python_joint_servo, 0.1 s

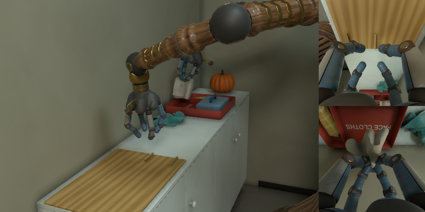R joints -47 86 104 100 117 64 73, 799 -236 956, 39 0 -92, 64 72 27, 11, tips 0 -15 178, 17 4 178, 1 15 180, -14 0 180. L joints 65 88 -110 90 98 -65 -113, 676 457 897, 0 -18 -98, 70 70 -12, 52, tips 0 36 179, 36 0 179, 0 -36 179, -35 0 179. Torso joints 376. Base. Camera 56 1579 1391, 43 -85 -29, -90 -44 -4
right.servo_j([-0.824, 1.509, 1.815, 1.743, 2.040, 1.124, 1.282])
right.gripper.move(0.011)
right.move_thumb(0.000, -0.015, 0.178)
right.move_index(0.017, 0.004, 0.178)
right.move_middle(0.001, 0.015, 0.180)
right.move_ring(-0.014, 0.000, 0.180)
left.servo_j([1.141, 1.534, -1.922, 1.564, 1.707, -1.142, -1.976])
left.gripper.move(0.052)
left.move_thumb(0.000, 0.036, 0.179)
left.move_index(0.036, 0.000, 0.179)
left.move_middle(0.000, -0.036, 0.179)
left.move_ring(-0.035, 0.000, 0.179)
torso.move(0.376)
base.move(0.000, 0.000, 0.000)

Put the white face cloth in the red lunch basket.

right.servo_j([-0.774, 1.502, 1.809, 1.734, 2.053, 1.142, 1.242])
right.gripper.move(0.000)
right.move_thumb(0.000, 0.000, 0.170)
right.move_index(-0.004, 0.000, 0.165)
right.move_middle(0.000, -0.009, 0.164)
right.move_ring(0.012, 0.000, 0.164)
left.servo_j([1.142, 1.537, -1.920, 1.566, 1.709, -1.145, -1.976])
left.move_ring(-0.036, 0.000, 0.179)
torso.move(0.374)
